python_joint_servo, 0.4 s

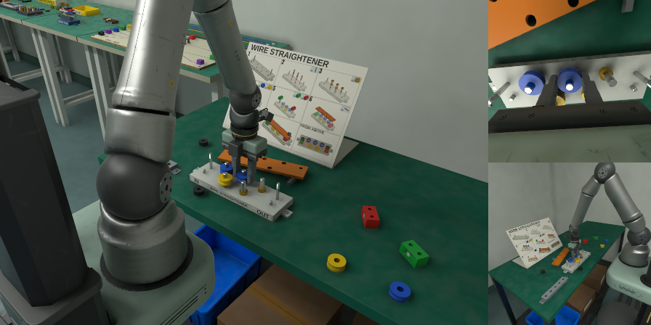R joints -25 29 -14 129 17 24 -4, 418 83 44, 0 0 -100, 2 -100 0, 37. Torso joints 484. Base. Camera -244 -451 627, 66 53 -54, 63 -77 1
arm.servo_j([-0.435, 0.498, -0.250, 2.250, 0.292, 0.426, -0.069])
arm.gripper.move(0.037)
torso.move(0.484)
base.move(0.000, 0.000, 0.000)

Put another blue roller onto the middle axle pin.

arm.servo_j([-0.433, 0.500, -0.249, 2.250, 0.293, 0.424, -0.070])
arm.gripper.move(0.054)
